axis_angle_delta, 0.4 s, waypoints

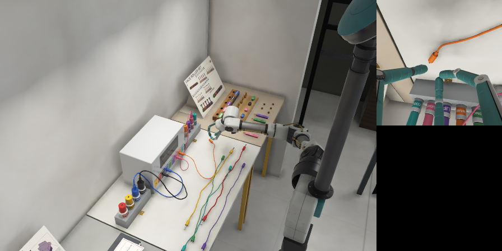R 665 -582 929, 48 -18 -86, 48 87 8, 17, tips 0 -31 199, 6 3 199, -6 3 200. Base. Camera -9 978 2341, 37 -69 -62, -88 -47 0

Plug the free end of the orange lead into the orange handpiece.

position: 0.0 -0.6 -3.2; rotation: 0.01 -0.16 -0.99 1.5; gripper: 1.6; index: -0.1 0.0 0.0; middle: 0.1 0.0 0.0
base: 0.0 0.0 0.0
